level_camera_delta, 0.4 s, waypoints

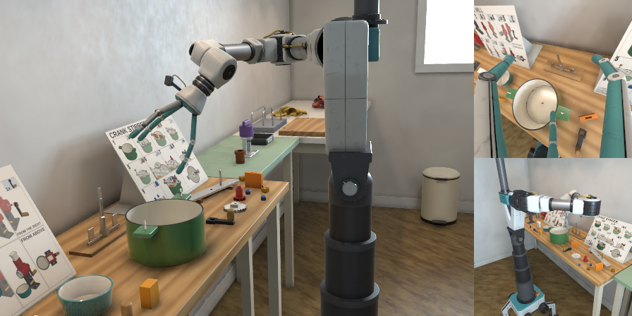R -243 290 1315, -67 71 -24, 30 54 79, 175, tips 0 -96 200, 83 48 200, -83 48 200. Base. Camera 542, -1 24 97, 100 4 0

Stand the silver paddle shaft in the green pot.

R475515495501505485481t500513500i489493500m511493500 B500500500
